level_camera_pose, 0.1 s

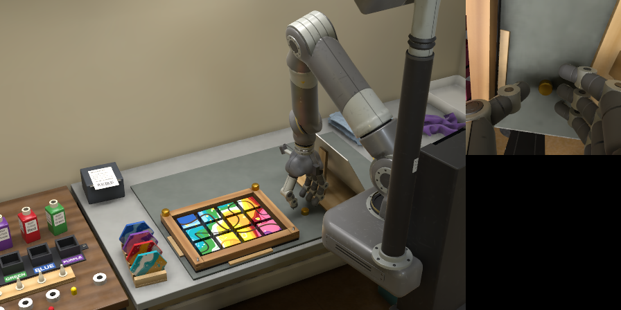R 204 1303 1854, 0 100 0, 81 0 58, 37, tips 0 -31 176, 30 29 178, 0 30 178, -30 29 178. Base. Camera 1363, 0 52 85, 100 1 0
R551826713500600500581500558037t500500500i500500500m500500500r500500500 B500500500

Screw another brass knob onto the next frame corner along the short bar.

R554824712500600500581500558037t500499500r500499500
